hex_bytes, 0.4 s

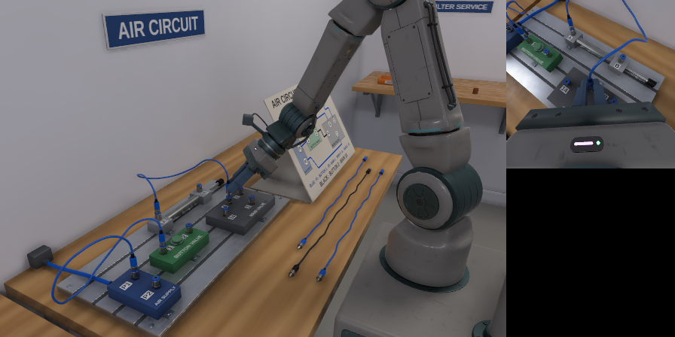R -51 425 847, -69 71 -13, -20 -1 98, 11. Base. Camera 516, 0 41 91, 100 0 0

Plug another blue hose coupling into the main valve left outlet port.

77D7FA88A800800800FEE800800800
